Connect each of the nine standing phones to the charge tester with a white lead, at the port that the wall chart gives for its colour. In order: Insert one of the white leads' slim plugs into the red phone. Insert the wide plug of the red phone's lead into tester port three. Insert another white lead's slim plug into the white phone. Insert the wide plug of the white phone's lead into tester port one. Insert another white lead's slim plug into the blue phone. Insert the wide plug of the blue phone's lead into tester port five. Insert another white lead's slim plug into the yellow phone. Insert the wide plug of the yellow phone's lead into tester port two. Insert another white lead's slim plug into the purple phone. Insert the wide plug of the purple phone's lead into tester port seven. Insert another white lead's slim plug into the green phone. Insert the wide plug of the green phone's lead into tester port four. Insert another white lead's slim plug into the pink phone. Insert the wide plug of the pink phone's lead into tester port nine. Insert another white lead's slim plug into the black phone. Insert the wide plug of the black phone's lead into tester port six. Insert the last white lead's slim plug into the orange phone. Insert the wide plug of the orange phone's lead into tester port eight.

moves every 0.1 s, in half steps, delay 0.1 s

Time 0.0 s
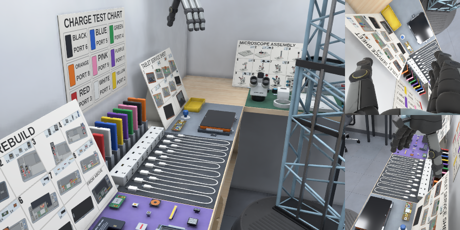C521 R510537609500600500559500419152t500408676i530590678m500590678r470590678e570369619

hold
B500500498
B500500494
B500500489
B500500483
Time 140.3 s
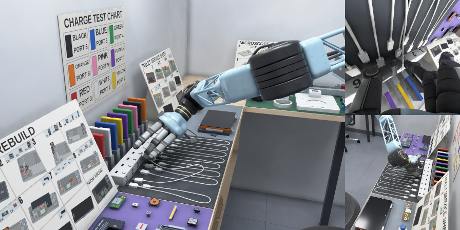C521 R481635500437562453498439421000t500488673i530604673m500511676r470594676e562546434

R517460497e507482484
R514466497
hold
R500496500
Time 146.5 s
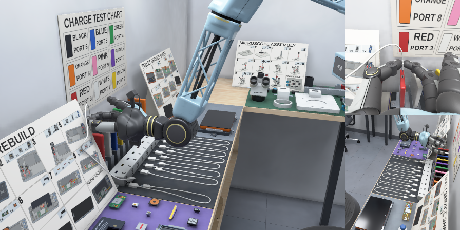C521 R442594478405503532532503595000t500488673i530609670m500511676r470583679e555486458

hold
hold
Ri500504497r500496500
Ri500506496r500496500
Rr500496500
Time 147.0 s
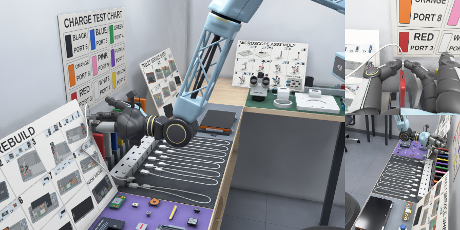C521 R442594478405503532532503595000t500488673i530604673m500511676r470575679e555486458

Ri500506496r500496499
Rr500496499
Rr500496499
Rr500495499
Rr500495500
hold
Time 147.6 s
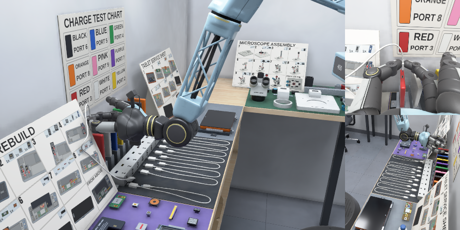C521 R442594478405503532532503595000t500488673i530607671m500511676r470568678e555486458

hold
Ri500502499
Ri500505496
Ri500502499
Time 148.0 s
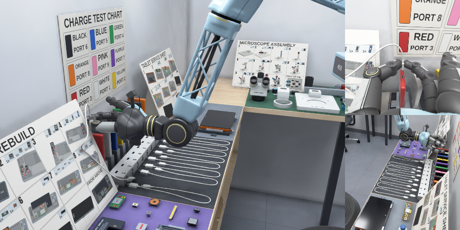C521 R442594478405503532532503595000t500488673i530608670m500511676r470565678e555486458

Ri500498501
Ri500493504
Ri500494503
Ri500494503
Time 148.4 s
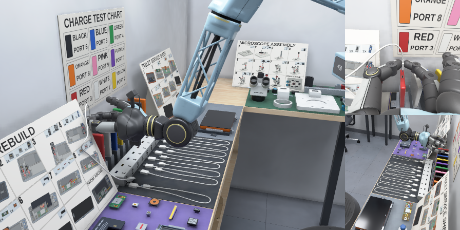C521 R442594478405503532532503595000t500488673i530605672m500511676r470565679e555486458

Ri500494503
hold
hold
Ri500496501
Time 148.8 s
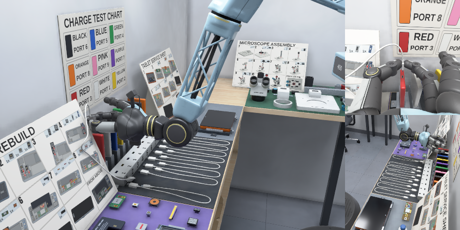C521 R442594478405503532532503595000t500488673i530599675m500511676r470565679e555486458

Ri500496501
Ri500496501
Ri500494502
Ri500494502
Ri500494502
Ri500495501
hold
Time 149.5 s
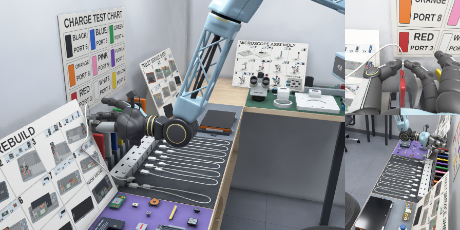C521 R442594478405503532532503595000t500488673i530590678m500511676r470565679e555486458

hold
R499508503500498500500
R499514503
R499518503499498498500
R500516500501496497500
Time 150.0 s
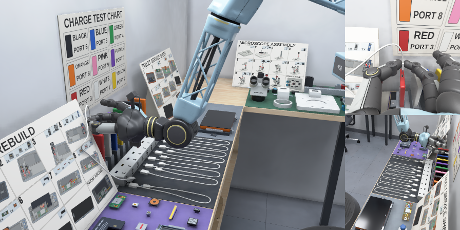C521 R442595478405503531532503595000t500488673i530586678m500511676r470565679e554488459

R500510500
hold
hold
hold
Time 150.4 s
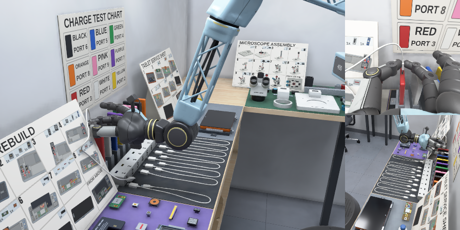C521 R442598478405504530530502595000t500488673i530586678m500511676r470564679e554489459

hold
R502504499498506501500
R505506497499508503500
R502508496501506502500
R499506498
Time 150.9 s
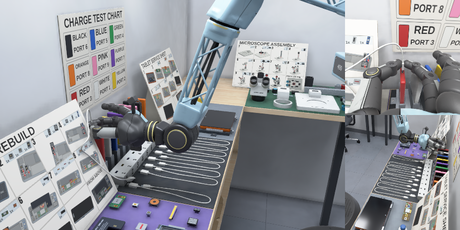C521 R442599478406504533533503594000t500488673i530586678m500511676r470564679e554490458

R498504501
hold
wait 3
R498502501
hold
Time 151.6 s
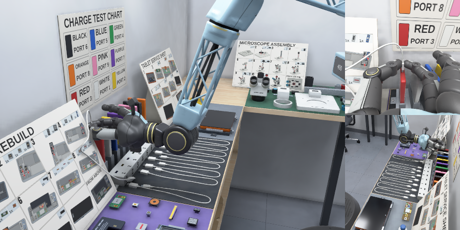C521 R442599478406504533533503594000t500488673i530586678m500511676r470564679e553491458

R497504502
R496504500
R496504500
hold
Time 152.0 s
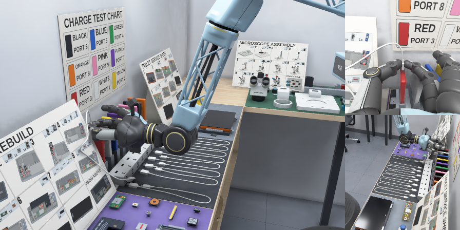C521 R442600478406504533533503594000t500488673i530586678m500511676r470564679e553492458

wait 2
R498504501
hold
R500506500
R500508500
hold
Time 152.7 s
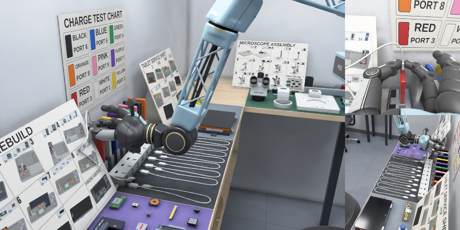C521 R442600478406504533533503594000t500488673i530586678m500511676r470564679e553492458

hold
R499506498
hold
hold
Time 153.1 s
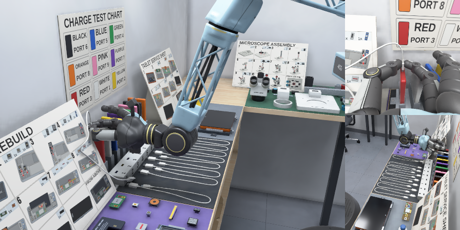C521 R442600478406503533533503594000t500488673i530586678m500511676r470564679e553492458

R499510498
R500514500
R500516500
R499518498
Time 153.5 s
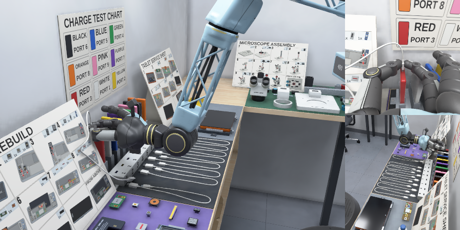C521 R442600478406503533533503594000t500488673i530586678m500511676r470564679e553493458

R499520498
R499520498
hold
hold
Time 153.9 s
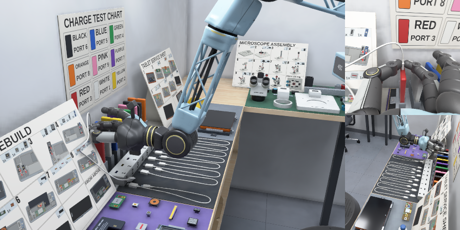C521 R442602478406503533533503594000t500488673i530586678m500511676r470564679e552494458

hold
R499506498
R499500498
hold
hold
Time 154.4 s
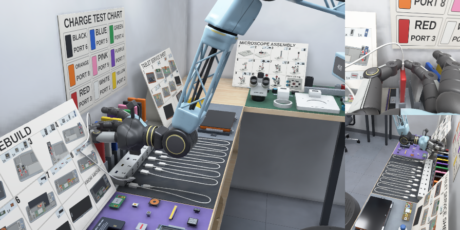C521 R442602478406503533533503594000t500488673i530586678m500511676r470564679e553493458

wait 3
Rt500496500i500495501m500507499
Rt500495500m500506499
Rt500493500i500495501m500506499
Rt500493500i500495500m500508499
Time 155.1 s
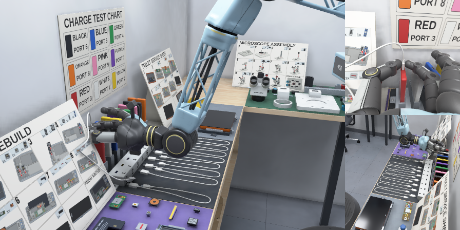C521 R442602478406504533533503594006t500487673i530582679m500516675r470564679e553493458

Rm500503501
Rt500498501i500496500m500500501
Rt500503501i500495500m500497501
Rt500508501i500495500
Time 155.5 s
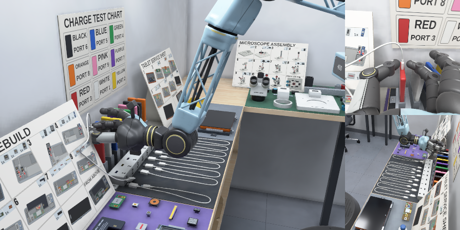C521 R442602478406504533533503594014t500482673i530577679m500520676r470564679e553493458

Rt500512500i500495500m500498500
Rt500513499i500495500
Rt500505499i500495500
Rt500499498i500495499
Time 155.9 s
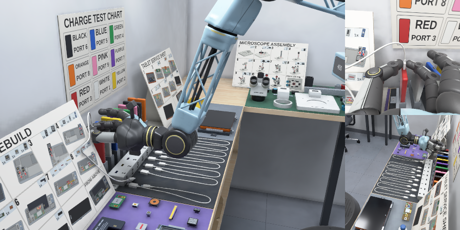C521 R442602478406504533533502594003t500492674i530571679m500518676r470564679e553493458

Rt500493497i500495499m500497500
R505498502t500491497i500496499m500496499
R514498497t500491497m500495499
R527496491t500495500m500499500
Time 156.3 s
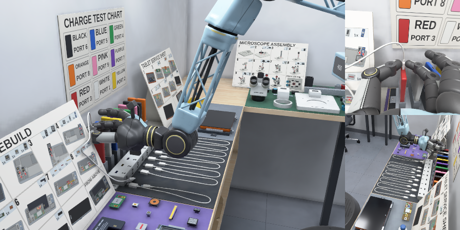C521 R442602478406504534534502594007t500486672i530565678m500516676r470564679e553493458

R540494489t500500502m500501500
R551492485t500501504m500502502e515480478
R559490483
R551490485t500501503
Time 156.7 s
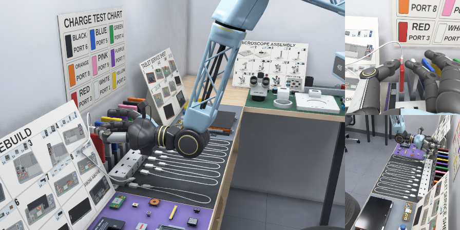C521 R452600475406504533533502594010t500483674i530564678m500516677r470564679e555490455

Rt500500502m500500501
R504500500
hold
hold
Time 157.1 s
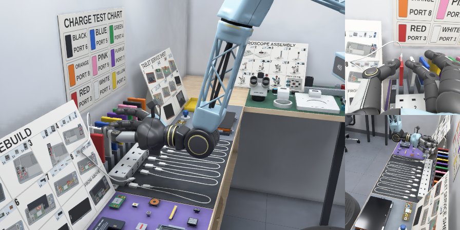C521 R456599474406504534534502594010t500483676i530564678m500517678r470564679e557487453

hold
hold
R540500489499500494500t500496500i500553485m500502500r500552485
R580502480496498489500t500492500i500555483m500506500r500554483
R596504475496496489500t500491500i500543485m500507500r500542485
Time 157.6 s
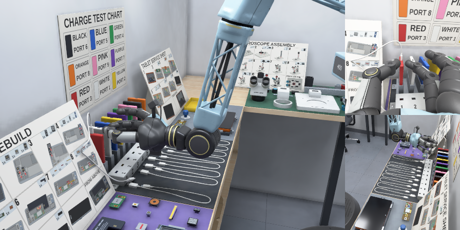C521 R459600473406505533534502594011t500483676i530574678m500517678r470574679e557485453

R594512479500498491500i500517489r500517489e521476477
R590520481501498493500i500509493r500509493e518490471
R592526480499498494500i500507494r500508494e513500474
R589534482497498490500e510500481
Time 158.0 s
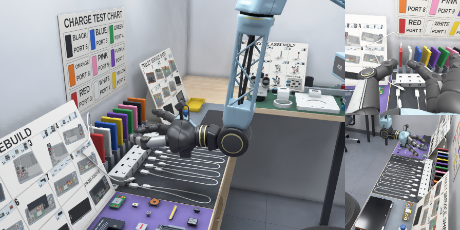C521 R480602468406513531531501595026t500474676i530620661m500523678r470619661e562479449

R582540483496498484500r500503498e508496486
R567540488493496476500e507482501
R549538493492496470500e505468518
R530532499492498465500
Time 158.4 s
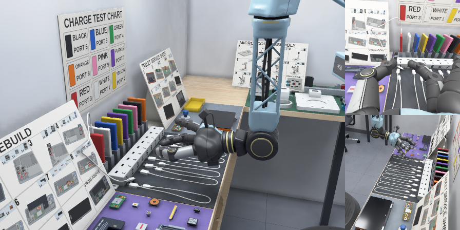C521 R497610464407525528529501596027t500474676i530624657m500524678r470625657e564478446

R515526498492498465500
R504520500490498466500
R499518503490498466500
R498508501494500478500
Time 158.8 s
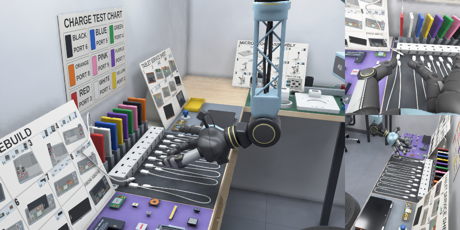C521 R501617464415547524528500596027t500474676i530624657m500524678r470624658e564469454

hold
hold
hold
R499500503
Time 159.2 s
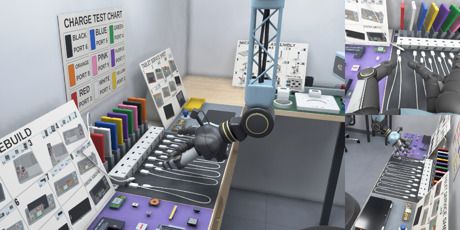C521 R501618463420556523528500596027t500474676i530624657m500524678r470624658e565465457

hold
hold
R504508528
R505516554
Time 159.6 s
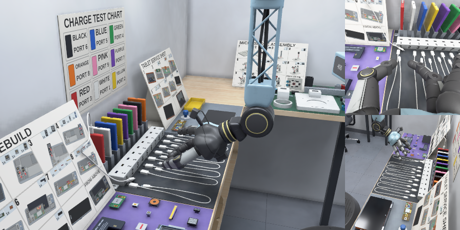C521 R501618464420556523528500596027t500474676i530624657m500524678r470624658e565465458

R506520568
R508516562
R505508536
R501504513
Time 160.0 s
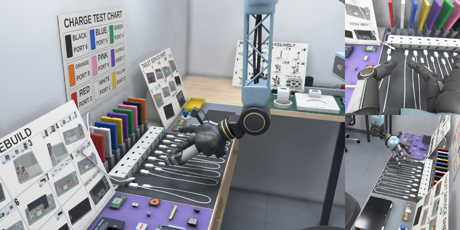C521 R503622476420556523528500596027t500474676i530624657m500524678r470624658e561468464

hold
R500500500
hold
hold
